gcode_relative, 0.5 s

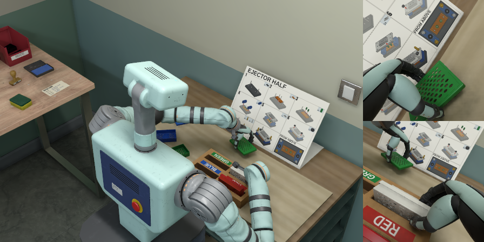R 426 -105 73, -1 42 -91, 100 2 0, 23, tips 13 21 104, 18 57 105, 4 57 105. L 589 57 50, 0 0 -100, -96 28 0, 62, tips 13 -2 105, 17 -76 106, 3 -76 105. Base. Camera -638 -813 1353, 55 56 -62, 70 -71 -2

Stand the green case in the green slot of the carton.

T1 G91 G1 X0.3 Y0.2 Z4.1 A0.0 B0.0 C0.0 S40.6
T1 M100 (thumb) -0.1 -7.3 0.0
T1 M100 (index) 0.0 8.4 0.0
T1 M100 (middle) 0.0 7.9 0.1
T2 G91 G1 X-38.9 Y34.0 Z37.1 A-0.1 B-0.3 C-16.2 S46.8
